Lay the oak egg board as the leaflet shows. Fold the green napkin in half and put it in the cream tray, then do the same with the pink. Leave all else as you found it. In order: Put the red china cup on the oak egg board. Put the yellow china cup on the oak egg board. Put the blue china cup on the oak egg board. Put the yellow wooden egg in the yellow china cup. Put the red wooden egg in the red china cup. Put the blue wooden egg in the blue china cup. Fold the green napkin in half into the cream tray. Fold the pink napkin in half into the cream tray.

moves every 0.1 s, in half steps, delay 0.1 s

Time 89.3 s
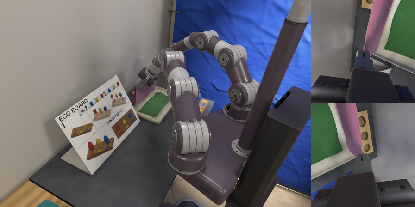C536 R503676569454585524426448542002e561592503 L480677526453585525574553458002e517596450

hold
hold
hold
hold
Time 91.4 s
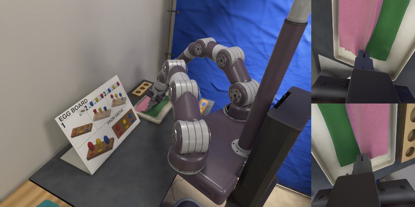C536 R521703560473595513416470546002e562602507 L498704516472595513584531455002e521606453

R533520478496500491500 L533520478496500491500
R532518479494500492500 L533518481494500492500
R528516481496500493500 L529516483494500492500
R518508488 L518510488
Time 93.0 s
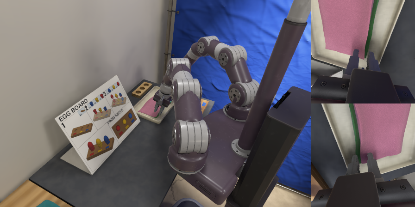C536 R533706554481598510414479546022e565599506 L510706509480598509586522454022e525604452

R527422482 L527424482
R532410479499500498533 L534410480499500498526
R539408476 L539408476
R541412475497500499513 L543414474500500500513
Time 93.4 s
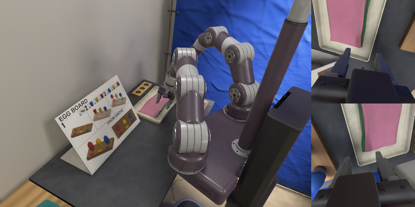C536 R539689550481598510414478547057e570586501 L516690506481598509586521454057e528591447

R535432477 L535432477
R525450483 L527450482
R513474491 L512474490
R505490497500500500500
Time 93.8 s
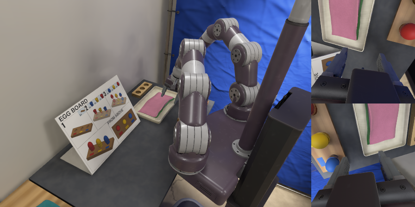C536 R546676547481598509414479547070e576574494 L523677503480598510586522454071e532580441

hold
hold
R499496496
hold
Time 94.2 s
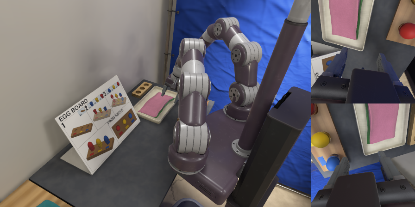C536 R546676547481598509414479547070e576574493 L523677503481598509586522454071e532579440

L501496497
hold
hold
L501498497
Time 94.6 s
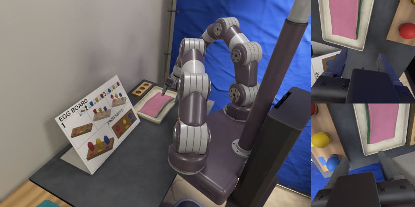C536 R546676547481598509414479547070e576573493 L523677503481598509586522454071e532579440

hold
hold
hold
hold
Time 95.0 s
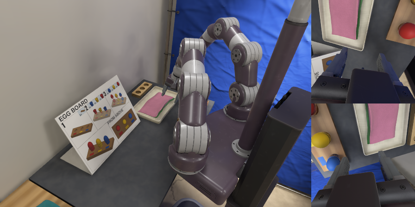C536 R546676547481598509414479547070e576573493 L523677503481598509586522454071e532579440

hold
hold
hold
hold
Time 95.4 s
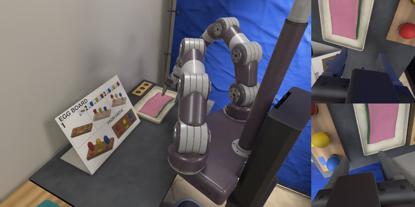C536 R546676547481598509414479547070e576573493 L523677503481598509586522454071e532579440

done
